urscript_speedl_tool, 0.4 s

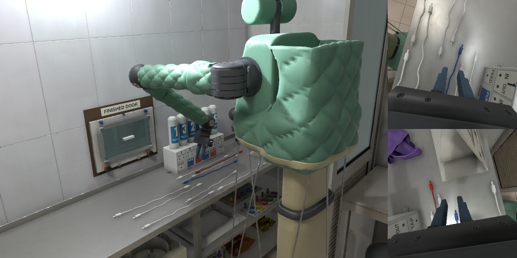R 298 735 1976, 30 91 28, 68 0 -73, 23. L 0 737 1714, -28 92 -29, -72 0 69, 23. Base. Camera 880, -1 31 95, 100 4 0

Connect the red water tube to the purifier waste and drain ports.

speedl(in_tool([0.006, -0.001, 0.009, 0.00, -0.01, 0.00]), a=5) # right
rq_move(201) # right
speedl(in_tool([-0.009, 0.001, -0.003, 0.00, 0.01, 0.00]), a=5) # left
rq_move(201) # left
set_base([0.000, 0.001, -0.001])
